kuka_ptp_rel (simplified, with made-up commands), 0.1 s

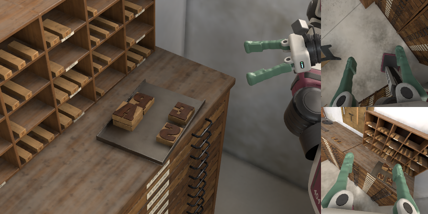R joints 90 133 140 -63 93 66, 217 -281 411, 91 -26 -32, -27 -96 0, 100. L joints 45 129 131 -55 87 65, 252 280 310, 41 16 -90, 37 -93 1, 100. Torso joints 808. Camera 593 561 1107, -15 -72 -68, -98 20 1

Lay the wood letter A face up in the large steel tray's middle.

R: PTP_REL {A1 0.49, A2 -1.05, A3 0.44, A4 -0.23, A5 0.88, A6 0.72}
L: PTP_REL {A1 -0.01, A2 -0.36, A3 0.34, A4 -0.27, A5 0.02, A6 0.42}
SET_torso({t1 4.1})
